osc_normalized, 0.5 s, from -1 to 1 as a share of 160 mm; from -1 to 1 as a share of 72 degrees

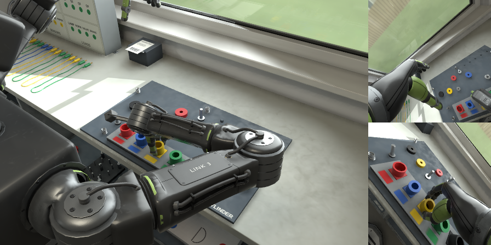R 409 -3 46, -1 0 -100, 93 36 -1, 32, tips 15 21 124, 25 68 125, 6 69 125, -10 42 56, -22 41 51. L 490 85 425, 0 0 -100, -100 0 0, 96, tips 15 12 123, 21 -106 124, 4 -106 125, -13 -107 122, -28 -104 102. Base. Camera -62 -485 709, 59 48 -65, 61 -79 -2

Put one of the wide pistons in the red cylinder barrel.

[0.013, 0.008, 0.114, 0.000, 0.000, 0.000, -0.09, 0.000, -0.055, 0.000, -0.010, 0.082, 0.000, -0.002, 0.071, 0.001, 0.001, -0.011, 0.036, 0.002, -0.009, 0.029, 0.000, 0.000, 0.000, 0.000, 0.000, 0.000, -1.00, 0.000, 0.000, 0.000, 0.000, 0.000, 0.000, 0.000, 0.000, 0.000, 0.000, 0.000, 0.000, 0.000, 0.000, 0.000, 0.000, 0.000, 0.000]
